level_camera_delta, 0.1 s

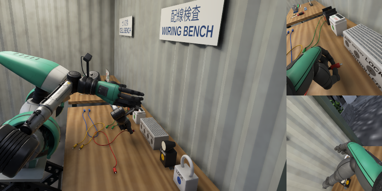R -34 218 748, 76 21 61, 61 8 -79, 96, tips 15 -12 123, 21 106 124, 4 106 125, -13 107 122, -28 104 102. L -44 577 1078, 40 91 9, 23 -1 -97, 2, tips 19 -34 107, 18 -57 109, 6 -45 63, -10 -43 56, -22 -41 51. Base. Camera 625, 2 30 95, 100 -5 0

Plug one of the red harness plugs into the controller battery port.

R500500500 L513511512501490500499t500493497i501506497m500501501r500500500l500500500 B500500500
